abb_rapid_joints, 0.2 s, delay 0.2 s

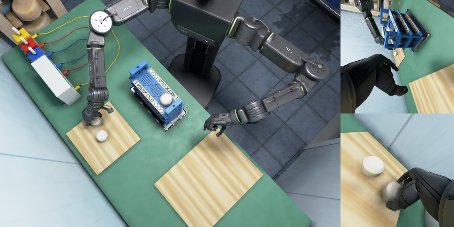R joints 97 33 -123 67 69 -48 72, 690 -272 39, 0 0 -100, 93 -37 0, 36, tips 12 6 104, 13 72 106, 5 37 62, -9 34 55, -18 33 50. L joints 112 77 -106 114 111 -43 -73, 518 259 207, 64 1 -76, 0 100 1, 30, tips 13 -10 104, 13 -68 106, 5 -37 62, -8 -34 56, -18 -32 50. Torso joints 665. Base. Camera 762 177 1123, -25 -11 -96, -45 89 1
T_ROB_R: MoveAbsJ [97.3,32.7,-122.6,67.2,69.3,-47.8,72.2], vmax, fine, tool0;
T_ROB_R: g_MoveTo 35.5;
T_ROB_R: Set_thumb [12.4,6.4,104.5];
T_ROB_R: Set_index [12.5,72.4,105.6];
T_ROB_R: Set_middle [5.3,36.6,62.0];
T_ROB_R: Set_ring [-8.7,33.8,55.4];
T_ROB_R: Set_little [-18.2,32.7,50.1];
T_ROB_L: MoveAbsJ [111.6,77.5,-105.5,114.5,111.0,-42.6,-73.5], vmax, fine, tool0;
T_ROB_L: g_MoveTo 30.3;
T_ROB_L: Set_thumb [12.8,-9.7,104.2];
T_ROB_L: Set_index [13.1,-68.4,105.6];
T_ROB_L: Set_middle [5.3,-36.9,62.1];
T_ROB_L: Set_ring [-8.5,-34.0,55.7];
T_ROB_L: Set_little [-17.9,-32.5,49.9];
Set_torso [665.3];
Set_base [0.0,0.0,0.0];

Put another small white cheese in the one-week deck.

T_ROB_R: MoveAbsJ [96.7,32.7,-122.0,66.8,68.8,-48.0,72.2], vmax, fine, tool0;
T_ROB_R: g_MoveTo 18.3;
T_ROB_R: Set_thumb [13.3,13.5,104.5];
T_ROB_R: Set_index [13.4,64.0,105.5];
T_ROB_R: Set_middle [5.3,36.6,59.0];
T_ROB_R: Set_ring [-8.7,33.8,53.4];
T_ROB_R: Set_little [-17.2,32.7,48.1];
T_ROB_L: MoveAbsJ [111.6,77.4,-105.5,114.4,111.1,-42.6,-73.5], vmax, fine, tool0;
T_ROB_L: Set_thumb [12.9,-9.8,104.2];
T_ROB_L: Set_index [13.1,-68.6,105.6];
T_ROB_L: Set_middle [5.4,-37.1,61.9];
T_ROB_L: Set_little [-17.7,-32.5,50.0];
